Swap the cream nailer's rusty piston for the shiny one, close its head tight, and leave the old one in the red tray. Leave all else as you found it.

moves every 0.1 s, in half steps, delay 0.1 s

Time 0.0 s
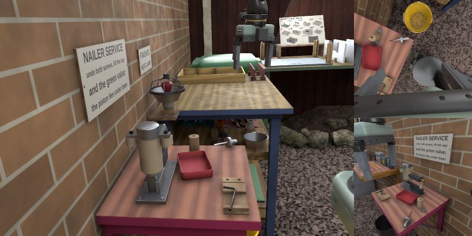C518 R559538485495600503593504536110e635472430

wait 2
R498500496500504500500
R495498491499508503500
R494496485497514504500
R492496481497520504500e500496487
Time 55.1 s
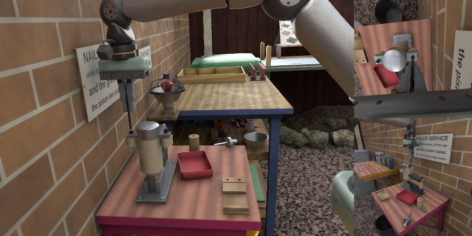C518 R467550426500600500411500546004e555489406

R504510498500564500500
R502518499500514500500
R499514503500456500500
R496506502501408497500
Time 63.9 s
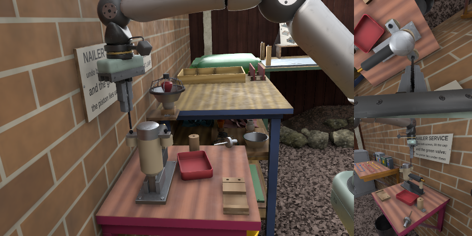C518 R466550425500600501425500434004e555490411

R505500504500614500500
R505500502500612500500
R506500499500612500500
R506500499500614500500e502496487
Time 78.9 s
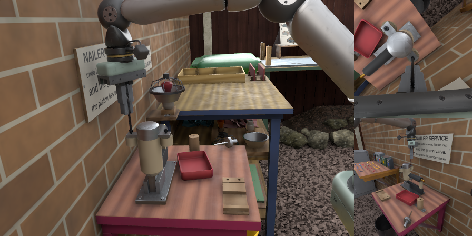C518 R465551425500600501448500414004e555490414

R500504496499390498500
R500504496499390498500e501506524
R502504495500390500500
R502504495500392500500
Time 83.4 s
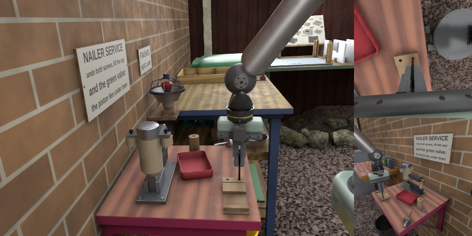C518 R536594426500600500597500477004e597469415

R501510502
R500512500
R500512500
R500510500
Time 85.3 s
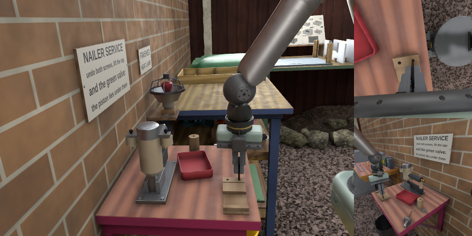C518 R536598424502599511597500477004e593470414

hold
hold
hold
R500498500
R501488497
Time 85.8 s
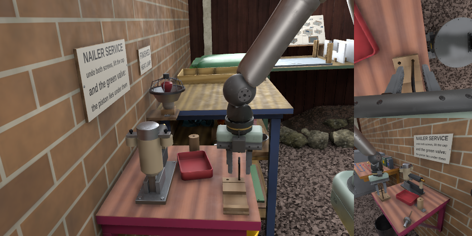C518 R536598425503599511597500477035e593470414

R500470496
R497448495500490500500
R496428493499480498500
R494408489501464497500
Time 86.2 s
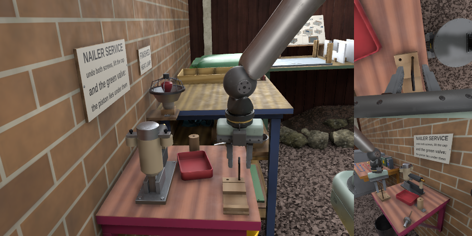C518 R536589424502599511598500482035e601467408

R490396485501450497500
R486392482501446497500
R480392483503446501500
R467394481507448505500
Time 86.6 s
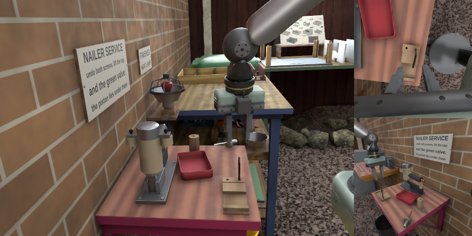C518 R532563420498599513597499524035e613465395

R453404480513450511540
R433432481520456517540
R416462483526462523529
R398494491534464530500
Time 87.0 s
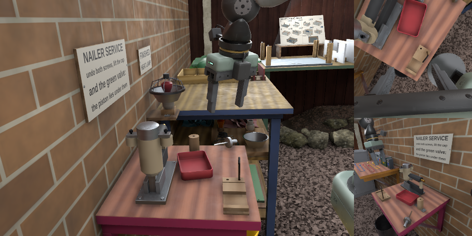C518 R521548416483596522585503552076e616466392

R389516495540464538500
R402522500539470536500
R424518502535478531500
R435518505532482531500
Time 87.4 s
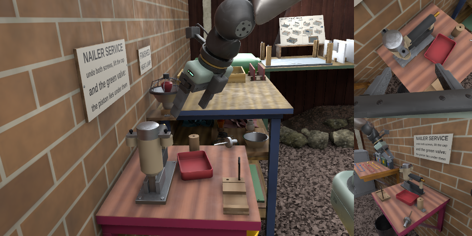C518 R499550415454579540569503572085e607466398

R436518507528484528500
R436518511524488524500
R449518511516492517500e445514541
R469516510507496510500
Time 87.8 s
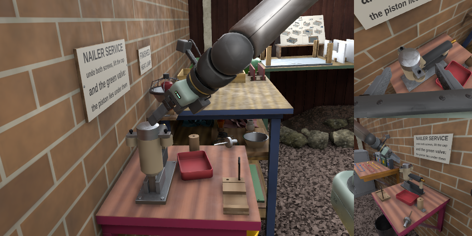C518 R485553417437560548561500579085e595468406

R486510507
hold
hold
hold
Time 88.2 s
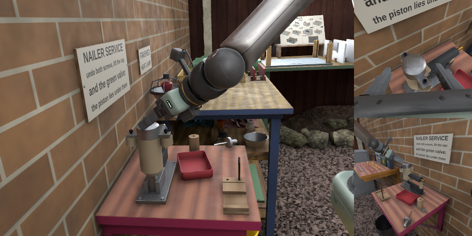C518 R483555419435558549560500580085e593469408

hold
R496506505
R490514510
R482524517
R478530518
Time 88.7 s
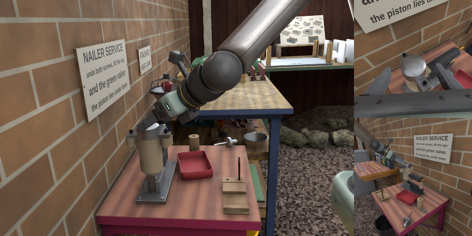C518 R480559421435558549560500580085e589471411

R479528516
R483522511
R487516509
R490510507
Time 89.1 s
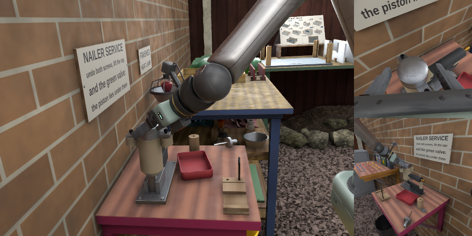C518 R476564424435558549560500580085e583473415

hold
R498502501
R500500500500500500460
R500500500500500500460
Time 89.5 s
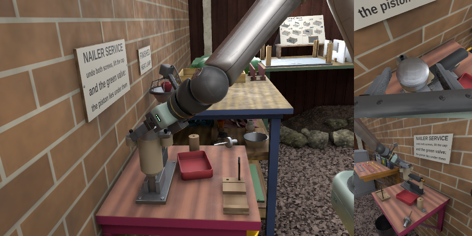C518 R476564424435558549560500580073e582474415

R502500499500500500460
R500500500500500500490
R500500500500500500490
R500500500500500500490
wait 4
R500498500
R500494500
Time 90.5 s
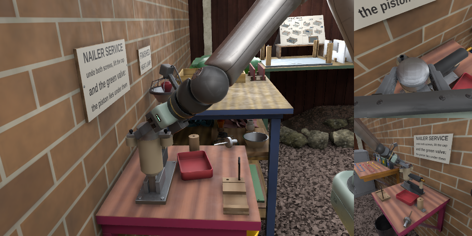C518 R476564424435558549560500580057e582474415

R500488500
R500486500
R500488500
R500492500
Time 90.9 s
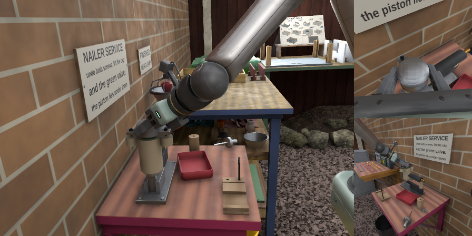C518 R476561424435558549560500580057e584473414

hold
R500498500
R500498500
hold
R500490500
R500476500
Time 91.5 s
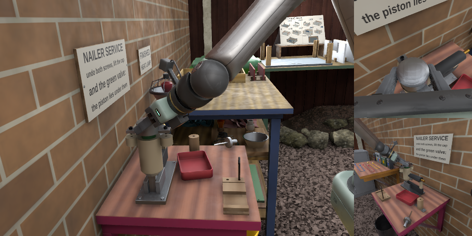C518 R476561424435558549560500580057e585473414

R506474511
R515484528501502502500
R526498554501510502500
R538508575500518500500
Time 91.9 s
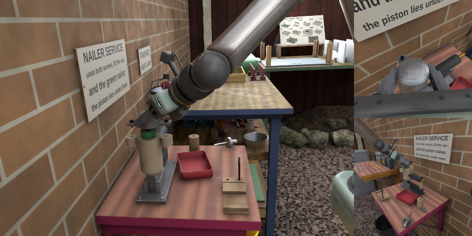C518 R478557428435557550561500579057e589471412

R547520593500524500500
R552526602500526500500
R553532603502526499500e499506528
R554536603502526499500
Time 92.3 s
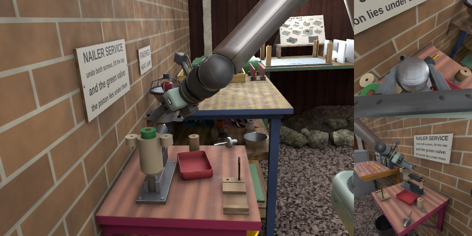C518 R490562452447557562576500565057e591471416

R553540601500526500500
R553544596500524500500
R551552593500522500500
R549560587500522500500
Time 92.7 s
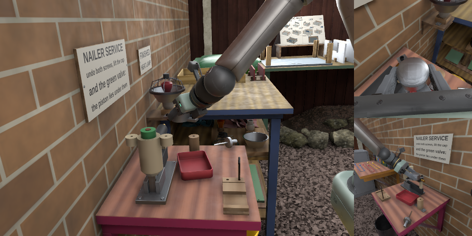C518 R500571472458557570586500552057e588474424

R539566570500518500500
R530566548500512500500e473532555
R518552525500506500500
R506534511
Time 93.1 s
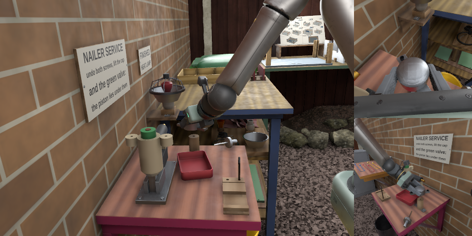C518 R508585485466557575591500541057e582480435

R500516500
R499506498
hold
hold
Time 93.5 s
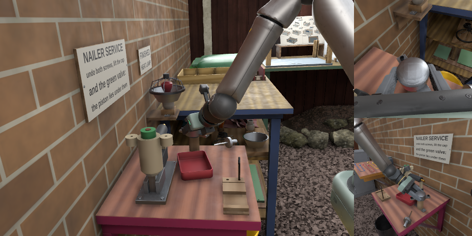C518 R508589486466557575591500541057e581482437

R500510500500502500500
R500522500
R500530500
R500530500
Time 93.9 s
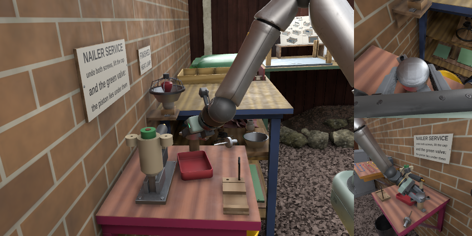C518 R508593486467557575592500540057e578484439

R500524500
R500516500
R502508499
hold
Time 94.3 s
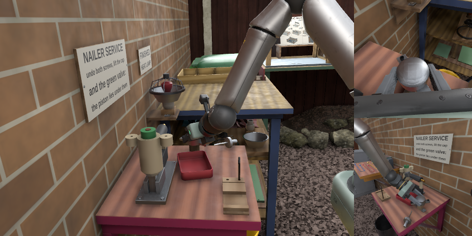C518 R508597486467557575592500540057e576487441

hold
R500502500
R500502500500500500519
hold
hold
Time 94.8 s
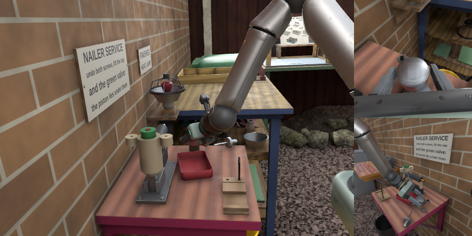C518 R508597486467557575592500540076e576487441

hold
R499498498
R502488492
R507476483
R508456468500498500500
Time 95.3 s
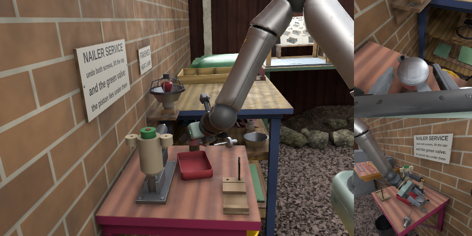C518 R509594484467557575592500540076e577484439

R510440454499494498500
R504430435501488497500
R495428421499480498484
R484430411499478498500
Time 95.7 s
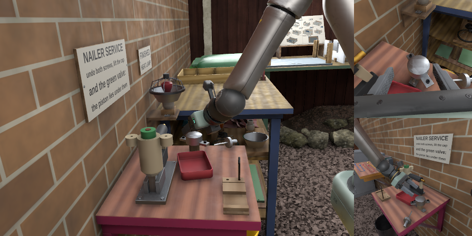C518 R510580470461558571587499549060e588474424

R475436407500478500500
R466444405500478500500
R461446405500476500500
R455450402500476500500
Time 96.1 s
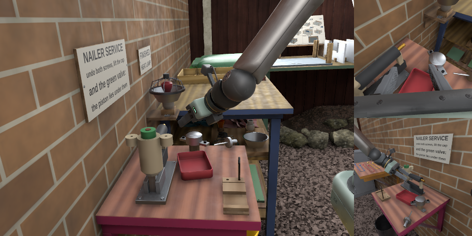C518 R503566449449558563577499563060e597468410

R453454403499478498500
R447458404500478500500
R445464409499476503500
R447472422499480503500e487504505
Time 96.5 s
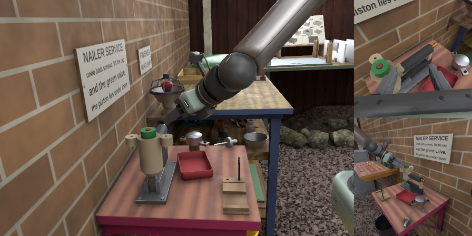C518 R491557428438558553565499576060e598467405

R454480438499488503500
R465494464500494500500
R475502484500496500500
hold
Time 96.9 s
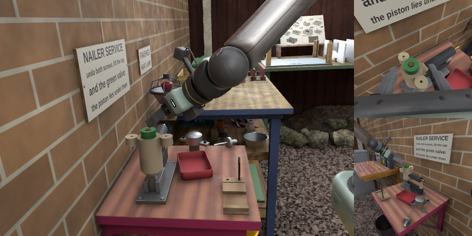C518 R483555418435558549560500580060e593469408

hold
R500500500
hold
R498502501
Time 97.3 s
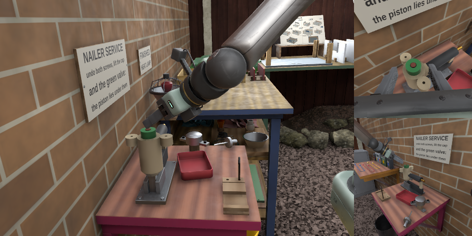C518 R483555418435557549560500580060e593469408

R496508505
R490516510
R482524514
R477530517
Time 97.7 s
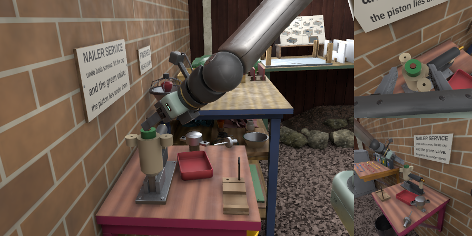C518 R481558420435557549560500580060e589471411

R477528517
R481522512
R489514508
R492510506
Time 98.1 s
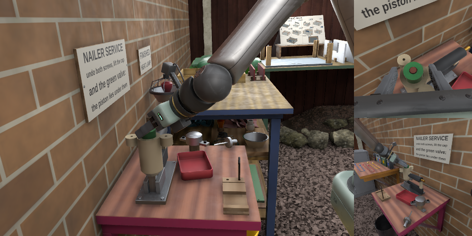C518 R476563423435558549560500580060e583473415

R496506505
hold
hold
R500500500500500500460
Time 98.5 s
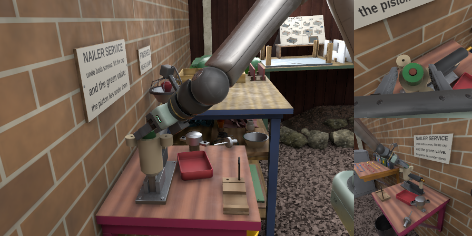C518 R476564424435557549560500580060e582474415

R500500500500500500460
R500500500500500500461
hold
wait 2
R500486500
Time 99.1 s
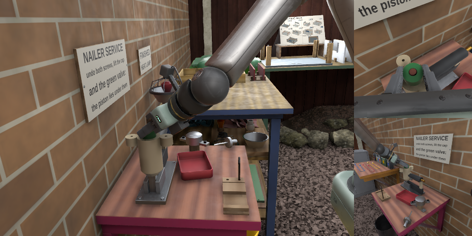C518 R476564424435558549560500580036e582474415

R500472500
R502452499
R503448496
R507466483
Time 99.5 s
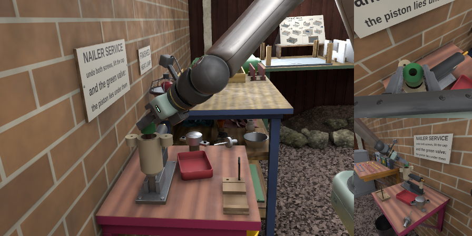C518 R476556423434557549560500580036e587471412

R515488465500502500500
R526514443500506500500
R538536430500510500500
R545560435500512500500e462512497
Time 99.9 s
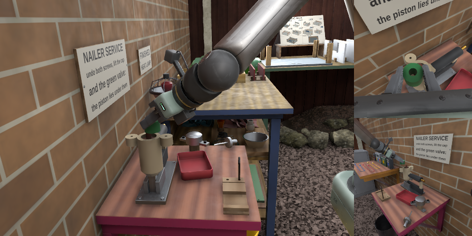C518 R482558412436557552563500577036e587471408

R552580448500512500500e446520506
R549596469500512500500
R545604487500512500500
R538606507499512498500
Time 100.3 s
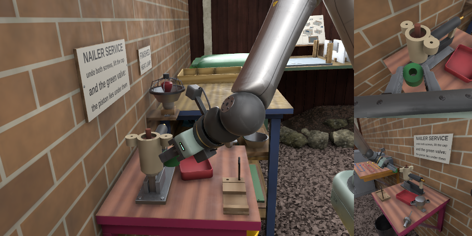C518 R494581405442557558571500570036e573477410

R531604515499510498500
R521592518500508500500e425556517
R513578516500506500500
R507554510
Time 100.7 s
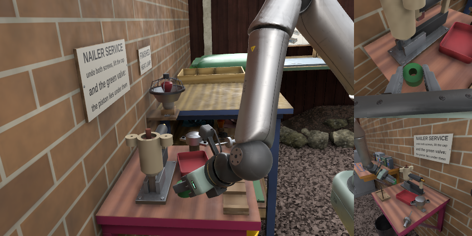C518 R498599408445557561575500567036e557489413

R502534504
R501522502
R500518500
hold
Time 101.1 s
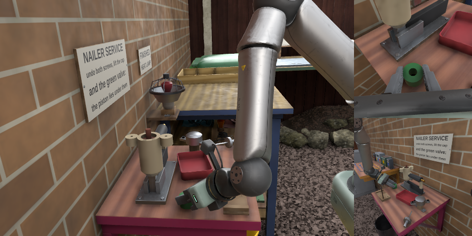C518 R498604409445557561575500566036e552493413

R500504500
hold
hold
R500500500
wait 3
R500500500500500500520
hold
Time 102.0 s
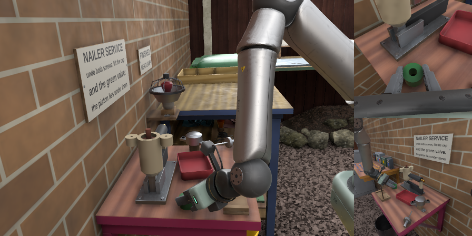C518 R498604409446557561575500566048e552493413

hold
hold
R501498497
R505490493
R510476488
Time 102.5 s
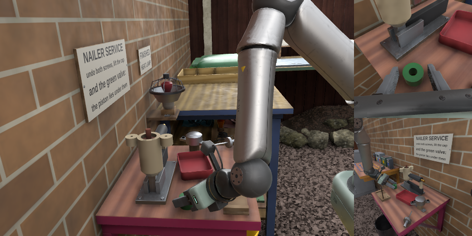C518 R498604408446557561575500566056e553492412

R511454487503498501500
R508432494506494503480
R496410502508490507500
R483400511508488507500
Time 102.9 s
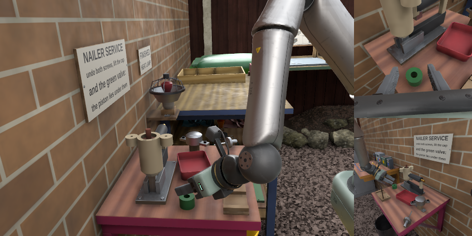C518 R499589406441553561572500570036e565482409

R476398519508488507500e588448496
R469400523509486509500
R462404527507486510500
R460416528505488509500
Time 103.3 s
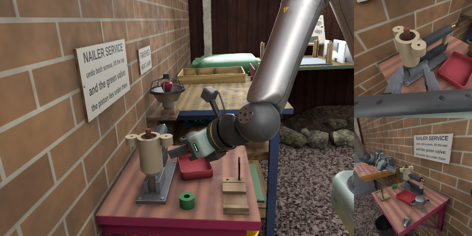C518 R492564412431545557563500577036e584472407

R462434527504490507500
R467456522
R475480518501498502500
R484494513501498502500
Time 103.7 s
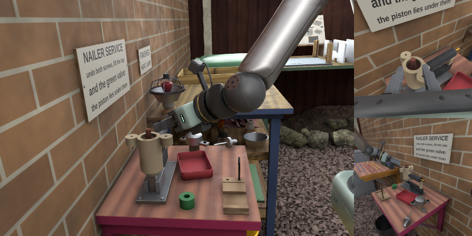C518 R486557416428543555561500580036e590470406

hold
R498500501
hold
hold
R490510507
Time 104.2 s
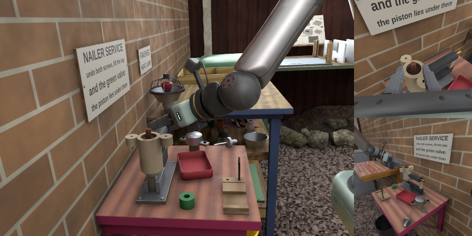C518 R485556417427542554560500580036e590470407

R481520515
R473528521
R471528522
R474524519
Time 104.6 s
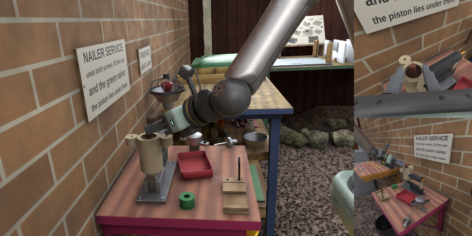C518 R479562421428542554560500580036e582473412

R481516512
hold
R499502503
hold
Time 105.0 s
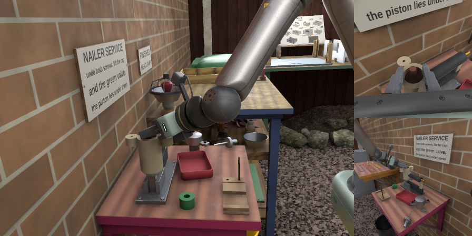C518 R477564423427542554560500580036e579475413

R500500500500500500464
hold
hold
hold
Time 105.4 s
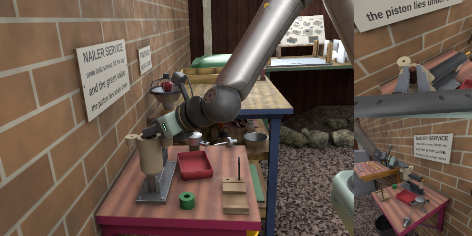C518 R477564423427542554560500580013e579475413

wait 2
R500490500
R500476500
R500460500
R502444499
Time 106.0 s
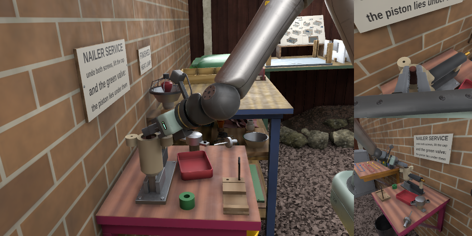C518 R477561423428544554560500580013e582473412

R502430499
R504412498
R507420505
R513442516497502504500
